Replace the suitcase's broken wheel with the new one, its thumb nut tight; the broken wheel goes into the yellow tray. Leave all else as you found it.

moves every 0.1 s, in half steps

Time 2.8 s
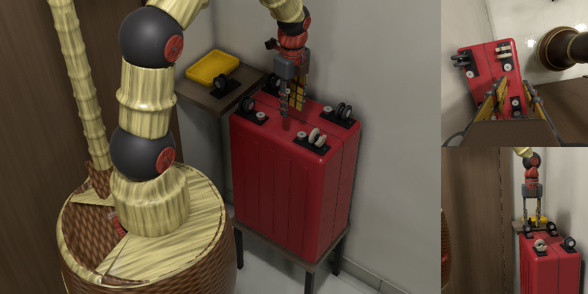C544 R539770568500600499426500433038e496624511

hold
hold
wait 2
R500494496
hold
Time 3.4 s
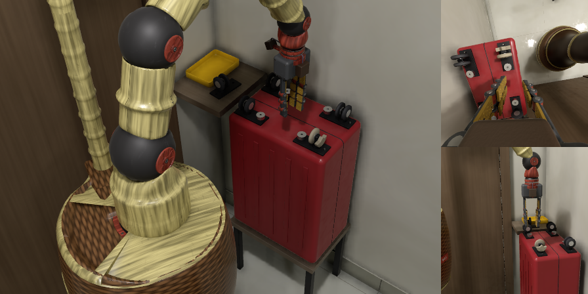C544 R539770568500600500426500433038e496624511

R498494495
R497496496500502500500
hold
hold
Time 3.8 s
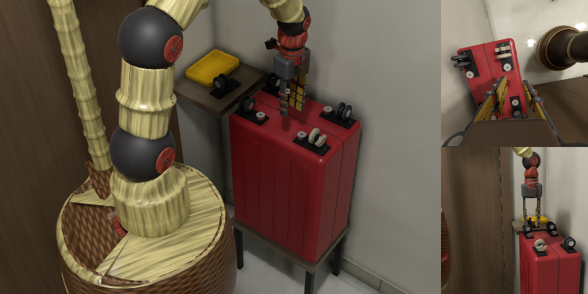C544 R539770568500600500425500433038e496624511

R516514494500488500500
R532536493500478500500
R545558490500472500500
R544568492503474499500
